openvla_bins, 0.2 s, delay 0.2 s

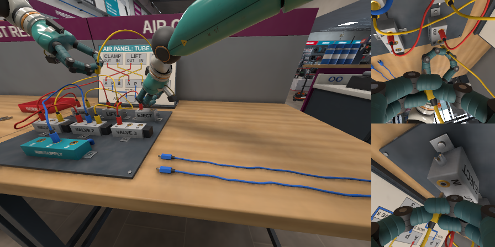R -132 -86 475, -39 38 84, -61 58 -55, 0, tips 0 -9 131, 12 0 128, -12 12 131. L -263 -164 376, 74 55 39, 13 -69 72, 0, tips 0 8 130, 12 1 128, -12 -13 131. Base. Head 0 26. Camera 1059, 0 -90 -43

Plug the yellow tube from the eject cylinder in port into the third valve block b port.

128 128 128 128 128 128 0 128 128 128 128 128 128 128 128 128 128 128 128 128 128 128 0 128 128 128 128 128 128 128 128 128 128 128 128 128 128
